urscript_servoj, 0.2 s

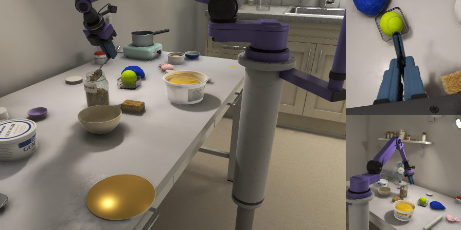R joints 29 6 47 90 -36 57 -51, 390 -382 173, -39 -33 -86, -64 77 0, 10. Camera 573 745 462, -32 -84 -43, -94 35 0
servoj([0.5027, 0.1001, 0.8255, 1.5683, -0.6251, 1.0035, -0.8912])
rq_move(227)

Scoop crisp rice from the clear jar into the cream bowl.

servoj([0.5545, 0.1194, 0.7860, 1.6174, -0.4999, 0.8865, -1.0260])
rq_move(255)
